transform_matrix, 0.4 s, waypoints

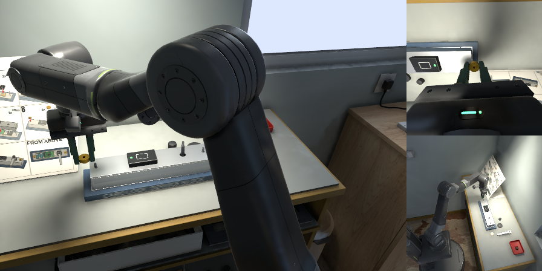R 555 309 114, -1 1 -100, -7 100 1, 22. Base. Camera -51 255 587, 76 -29 -58, -31 -95 7
matrix: -0.997 -0.073 -0.006 0.555 -0.073 0.997 0.006 0.309 0.006 0.006 -1.000 0.114; gripper: 0.022
base: 0.000 0.000 0.000

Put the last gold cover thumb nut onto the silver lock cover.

matrix: -0.928 -0.372 -0.002 0.563 -0.372 0.928 0.003 0.289 0.001 0.004 -1.000 0.105; gripper: 0.000
